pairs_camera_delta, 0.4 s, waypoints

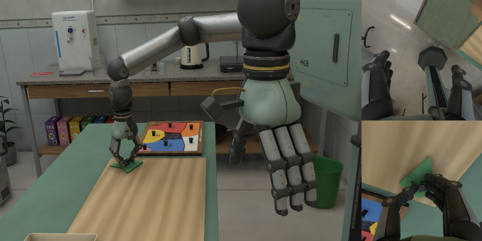R -186 133 1286, 4 94 33, -90 18 -40, 14, tips 0 -16 144, 23 14 146, 0 16 147, -23 14 146. L 119 79 537, 4 95 32, -39 -28 88, 126, tips 0 76 145, 23 -74 147, 0 -74 147, -23 -74 147. Base. Camera 570, -4 -94 -33

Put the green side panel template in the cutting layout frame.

R: position x=-1 y=-13 z=-4 grip=-14 thumb thumb_x=+0 thumb_y=+4 thumb_z=-2 index index_x=+0 index_y=-1 index_z=-1 middle middle_x=+0 middle_y=-4 middle_z=-1 ring ring_x=+0 ring_y=-1 ring_z=-1 | L: position x=+0 y=+0 z=+0 | base forward=+0 left=+0 turn_left=+0.0
